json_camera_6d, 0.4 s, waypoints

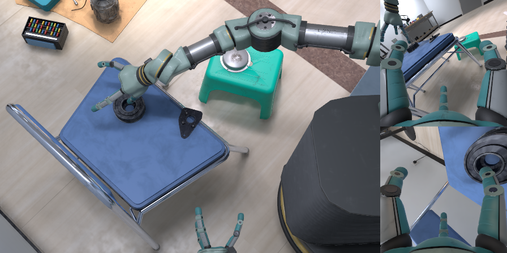R -238 -105 1439, -74 22 64, 29 96 0, 142, tips 0 -82 146, 71 41 147, -71 41 146. L 65 267 1410, -3 -90 44, 100 -3 1, 142, tips 0 82 147, 71 -41 147, -71 -41 147. Camera 1878, 0 -38 -92
{"right": {"position": [-0.238, -0.105, 1.439], "rotation": [0.612, -0.189, 0.768, 0.292, 0.956, 0.003], "gripper": 0.142, "thumb": [0.000, -0.082, 0.146], "index": [0.071, 0.041, 0.147], "middle": [-0.071, 0.041, 0.146]}, "left": {"position": [0.065, 0.267, 1.410], "rotation": [-0.008, -0.444, -0.896, 1.000, -0.031, 0.006], "gripper": 0.142, "thumb": [0.000, 0.082, 0.147], "index": [0.071, -0.041, 0.147], "middle": [-0.071, -0.041, 0.147]}}

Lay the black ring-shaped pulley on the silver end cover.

{"right": {"position": [-0.242, -0.104, 1.443], "rotation": [0.608, -0.187, 0.772, 0.286, 0.958, 0.007], "gripper": 0.142, "thumb": [0.000, -0.082, 0.147], "index": [0.071, 0.041, 0.147], "middle": [-0.071, 0.041, 0.146]}, "left": {"position": [0.065, 0.267, 1.410], "rotation": [-0.007, -0.444, -0.896, 1.000, -0.030, 0.008], "gripper": 0.142, "thumb": [0.000, 0.082, 0.147], "index": [0.071, -0.041, 0.147], "middle": [-0.071, -0.041, 0.147]}}
